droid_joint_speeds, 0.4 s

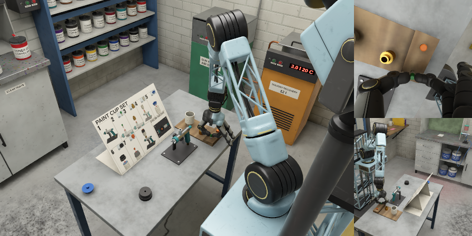R joints 23 39 -20 119 29 26 96, 492 -352 43, -1 1 -100, -95 -32 0, 8, tips 0 -18 157, 30 112 167, 0 13 159, -30 111 168. Torso joints 499. Base. Camera -54 656 1064, 48 -62 -62, -78 -63 2

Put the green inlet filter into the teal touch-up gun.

[-0.26, -0.30, -0.23, 0.04, -0.18, 0.27, 0.18, 1.00, 0.000, 0.000, 0.000, 0.000, -0.006, 0.004, 0.000, -0.001, 0.002, 0.000, -0.017, 0.009, 0.000, 0.000, 0.000, 0.000]
